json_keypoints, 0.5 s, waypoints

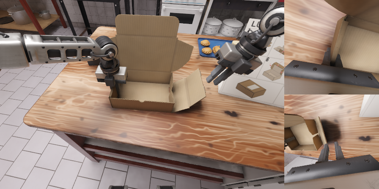R 444 -251 139, 3 32 -95, -8 -94 -32, 20. L 490 114 25, 0 0 -100, -9 -100 0, 9. Base. Head 0 52. Camera 115 0 472, 62 0 -78, 0 -100 0
{"right": {"points": [440.2, -289.0, 252.3, 445.8, -232.0, 144.9, 442.4, -269.7, 132.2]}, "left": {"points": [490.4, 114.0, 145.2, 488.7, 99.3, 25.3, 491.4, 128.2, 25.2]}, "base": [0.0, 0.0, 0.000], "head": [0.000, 0.901]}

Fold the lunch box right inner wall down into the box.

{"right": {"points": [412.1, -299.1, 160.2, 421.1, -205.8, 79.8, 416.8, -252.6, 45.9]}, "left": {"points": [491.2, 114.6, 145.1, 489.5, 104.1, 25.1, 491.5, 124.5, 25.1]}, "base": [0.0, 0.0, 0.001], "head": [-0.001, 0.899]}
